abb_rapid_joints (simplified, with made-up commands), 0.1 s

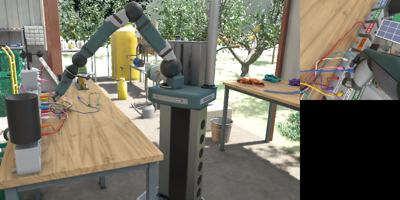R joints 45 29 107 7 -86, 457 -446 137, -11 -74 -66, 85 28 -45, 11, tips 18 29 107, 17 65 108, 6 44 74. Torso joints 657. Base. Camera 1286 722 482, -79 -55 -25, -57 82 1
MoveAbsJ [45.2,29.4,107.0,6.8,-86.1], v10, fine, tool0;
g_MoveTo 10.8;
Set_thumb [17.7,28.6,106.5];
Set_index [17.5,65.0,107.7];
Set_middle [6.5,43.8,74.4];
Set_torso [656.6];
Set_base [0.0,0.0,0.0];

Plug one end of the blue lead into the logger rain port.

MoveAbsJ [45.6,29.8,105.3,8.8,-76.6], v80, fine, tool0;
Set_thumb [17.8,29.0,107.2];
Set_index [17.2,64.8,107.5];
Set_middle [6.4,43.9,74.6];
Set_base [0.1,0.0,0.0];
